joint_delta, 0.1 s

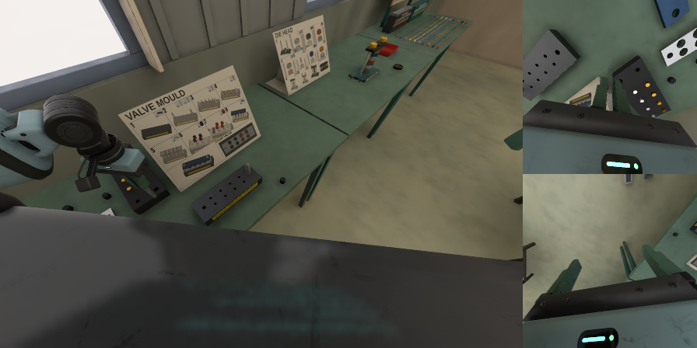R joints 140 75 -92 114 -67 114 -135, 344 -392 402, 0 0 -100, 0 100 0, 110. L joints 75 79 -63 129 84 -91 48, 339 365 166, -1 1 -100, 0 100 1, 11. Torso joints 484. Base. Head 6 55. Camera 128 8 575, 56 6 -82, 11 -99 0

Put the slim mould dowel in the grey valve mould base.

R499500500500500499499500 L522421483526487466596489
